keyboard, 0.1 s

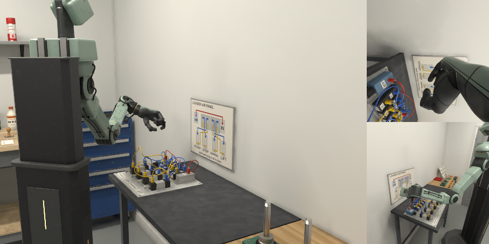R -139 432 1990, 51 63 -58, 79 -6 62, 12, tips 22 34 129, 23 79 131, 8 52 89, -13 49 79. Base. Camera 651, 0 19 98, 100 0 0

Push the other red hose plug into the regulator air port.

> a6 r9 s1 i2
